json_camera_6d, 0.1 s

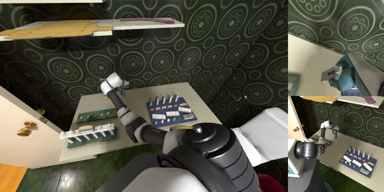R -171 -37 780, 0 69 72, 14 -72 68, 19, tips 16 23 124, 15 70 125, 6 45 62, -10 43 56, -22 42 51. Base. Head -38 46. Camera 764, 0 -69 -72
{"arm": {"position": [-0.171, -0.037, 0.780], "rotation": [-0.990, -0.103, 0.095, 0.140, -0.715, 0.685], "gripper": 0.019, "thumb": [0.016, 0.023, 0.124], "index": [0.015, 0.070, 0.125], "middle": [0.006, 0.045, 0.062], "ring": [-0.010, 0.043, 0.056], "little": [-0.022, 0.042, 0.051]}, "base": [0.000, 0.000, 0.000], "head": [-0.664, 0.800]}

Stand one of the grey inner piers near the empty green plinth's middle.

{"arm": {"position": [-0.170, -0.037, 0.780], "rotation": [-0.990, -0.103, 0.095, 0.140, -0.716, 0.684], "gripper": 0.004, "thumb": [0.018, 0.044, 0.119], "index": [0.018, 0.049, 0.119], "middle": [0.006, 0.045, 0.062], "ring": [-0.010, 0.043, 0.056], "little": [-0.021, 0.041, 0.052]}, "base": [0.019, 0.050, 0.020], "head": [-0.664, 0.800]}
